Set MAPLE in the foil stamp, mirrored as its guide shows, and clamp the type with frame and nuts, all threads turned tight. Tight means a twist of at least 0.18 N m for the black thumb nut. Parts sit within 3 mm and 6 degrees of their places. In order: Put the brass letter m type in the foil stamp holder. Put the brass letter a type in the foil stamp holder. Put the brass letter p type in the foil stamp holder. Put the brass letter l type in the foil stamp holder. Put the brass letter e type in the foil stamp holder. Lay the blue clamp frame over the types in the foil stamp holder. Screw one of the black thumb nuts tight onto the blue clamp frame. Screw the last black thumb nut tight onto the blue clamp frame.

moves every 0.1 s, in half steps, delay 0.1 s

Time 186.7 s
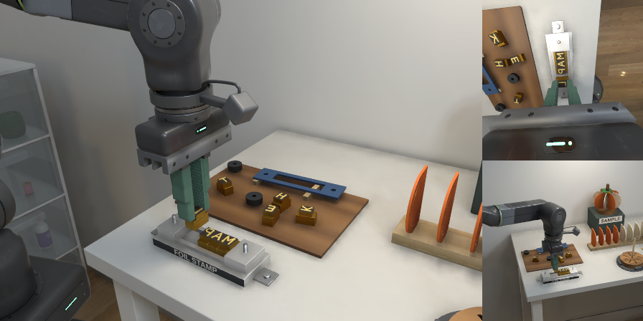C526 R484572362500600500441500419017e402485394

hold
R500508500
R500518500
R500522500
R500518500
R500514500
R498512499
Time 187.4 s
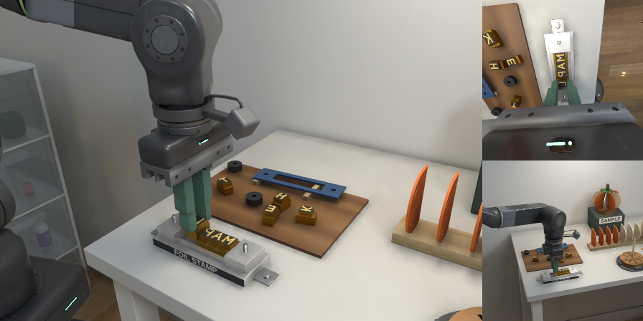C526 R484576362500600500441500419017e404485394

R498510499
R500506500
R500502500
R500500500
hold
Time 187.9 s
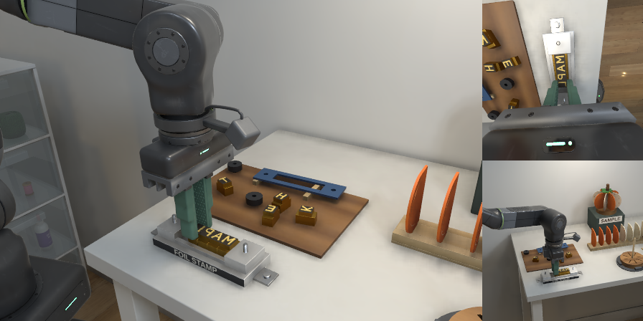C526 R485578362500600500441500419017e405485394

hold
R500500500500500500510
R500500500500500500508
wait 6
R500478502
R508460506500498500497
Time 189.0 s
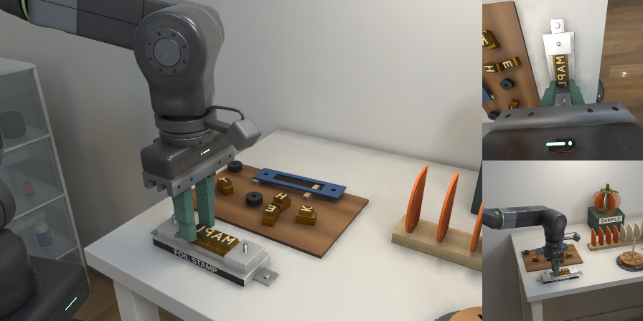C526 R485578361500600500441500419025e405485394

R538464522500490500500
R571482539500484500500
R592496548500482500500
R592500548500482500500
R568506537500486500500
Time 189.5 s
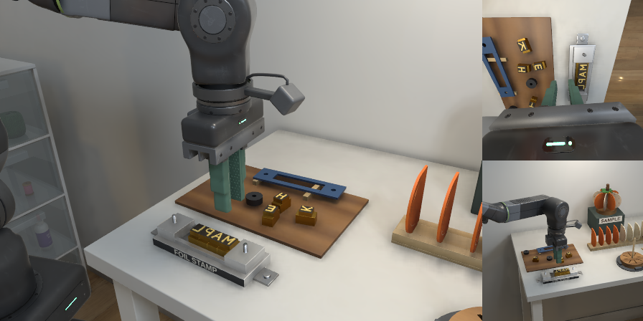C526 R498572369500600500450500414022e413487395

R540510523500492500500
R514508509
R502506501
R498502499501500498500
hold
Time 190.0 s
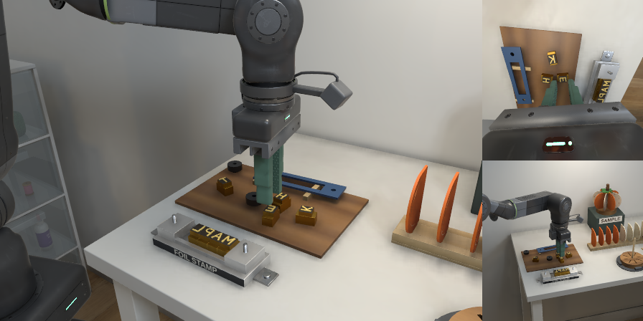C526 R508574374499600500456499410022e422490396

hold
hold
hold
R496512501
R496524501
R496526501
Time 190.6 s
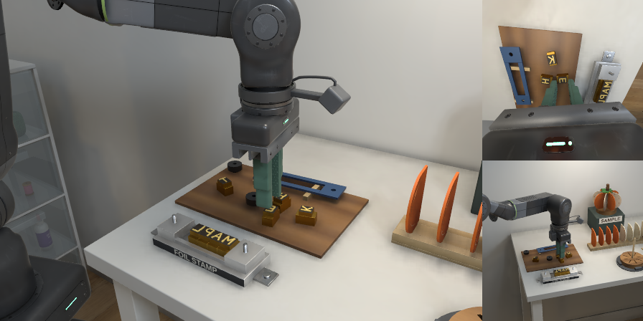C526 R508576374500600500456500410022e422490396

R498520499
R498510499
R498502500
hold
R498498500500498500478
hold
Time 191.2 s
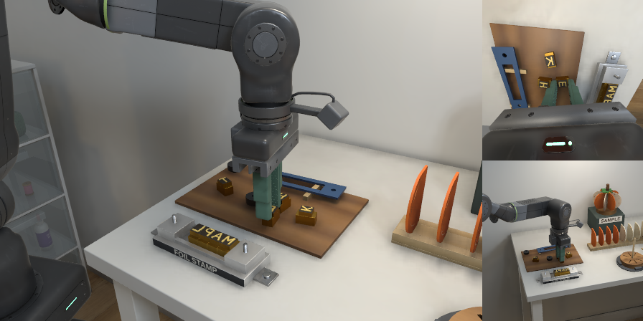C526 R508580374500600500456500410022e423491396

hold
hold
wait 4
R498480500
R496458499
R485446495500504500500
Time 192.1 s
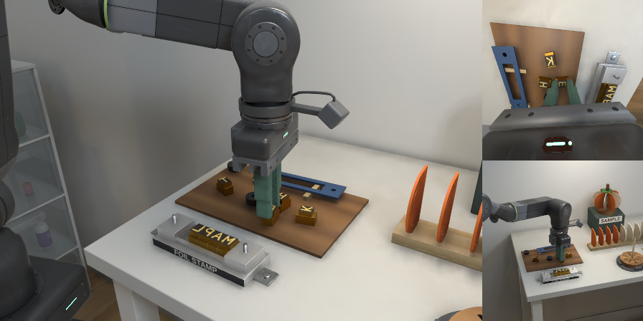C526 R508578374500600500457500410017e423490396

R469450489500506500500
R439468477500510500500
R412488468500516500500
R401498464500518500500
R408500466498516500500
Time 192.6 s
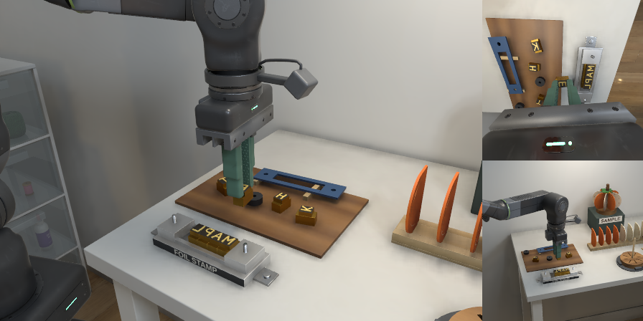C526 R496569370500600500450501414017e410486395

R435506476498512500500
R462512486
R483514496500502502500
R496508499
R500504500
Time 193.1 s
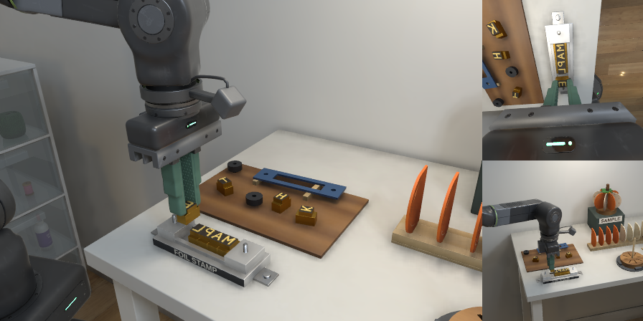C526 R481571364500600500442500418017e399484395

hold
hold
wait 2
R498510500
R498522500
R500526500
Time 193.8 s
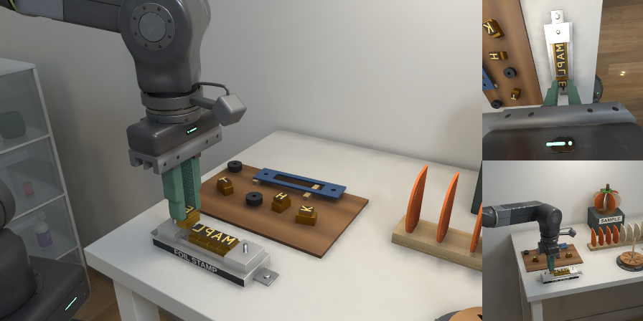C526 R481573364500600500442500419017e399484395

R500520500
R498516500
R498510500
R500506500
hold
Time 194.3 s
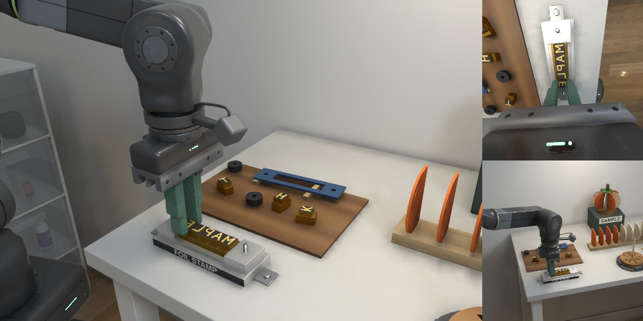C526 R481578364500600500442500419017e401484395

hold
R498500500500500500510
R498500500500500500508
hold
hold
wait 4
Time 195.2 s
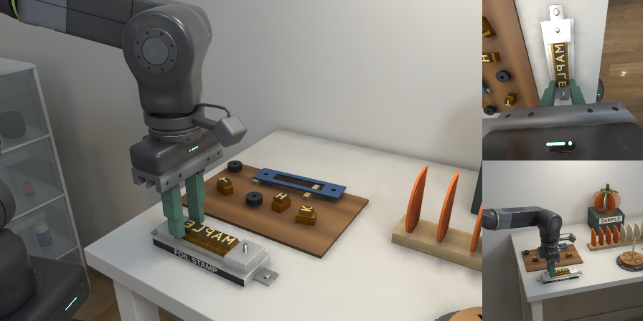C526 R481578364500600500442500419027e401484395

hold
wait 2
R500478500
R508460506499500496523
R535464527490500486500
R563480551483498473500
